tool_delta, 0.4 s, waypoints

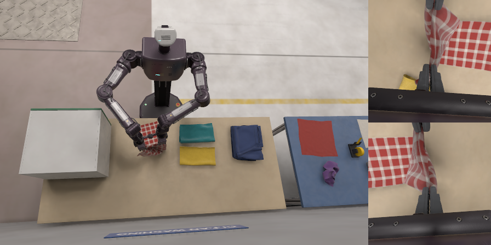R -119 1626 370, 21 97 -15, 29 -21 -93, 2. L -10 1626 406, -9 96 -25, -29 21 93, 2. Base. Camera 2686, 10 94 33, 99 -10 0

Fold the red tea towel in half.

R499502501500500500498 L499499501500500500498 B500500500
